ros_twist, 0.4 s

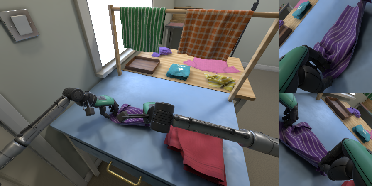R 477 16 854, 10 6 -99, 99 12 10, 0, tips 15 46 123, 22 50 126, 5 49 126, -13 47 122, -28 49 109. L 546 199 794, 2 -6 -100, -69 72 -6, 16, tips 16 -34 123, 21 -64 125, 4 -65 125, -12 -61 121, -28 -63 109. Base. Head 6 32. Camera 155 9 1282, 76 9 -64, 10 -100 -2

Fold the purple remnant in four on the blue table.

right_twist: {linear: {x: 0.000, y: 0.000, z: 0.000}, angular: {x: 0.00, y: 0.00, z: 0.00}}
right_gripper: {position: 0.000}
right_thumb: {thumb_x: 0.000, thumb_y: 0.000, thumb_z: 0.000}
right_index: {index_x: 0.000, index_y: 0.000, index_z: 0.000}
right_middle: {middle_x: 0.000, middle_y: 0.000, middle_z: 0.000}
right_ring: {ring_x: 0.000, ring_y: 0.000, ring_z: 0.000}
right_little: {little_x: 0.000, little_y: 0.000, little_z: 0.000}
left_twist: {linear: {x: 0.000, y: 0.000, z: 0.000}, angular: {x: 0.00, y: 0.00, z: 0.00}}
left_gripper: {position: 0.000}
left_thumb: {thumb_x: 0.009, thumb_y: -0.072, thumb_z: -0.036}
left_index: {index_x: -0.002, index_y: 0.042, index_z: -0.017}
left_middle: {middle_x: 0.000, middle_y: 0.027, middle_z: -0.009}
left_ring: {ring_x: 0.000, ring_y: 0.008, ring_z: 0.000}
left_little: {little_x: 0.002, little_y: 0.009, little_z: 0.000}
cmd_vel: {linear: {x: 0.000, y: 0.000}, angular: {z: 0.000}}
head: {pan: 0.00, tilt: 0.00}
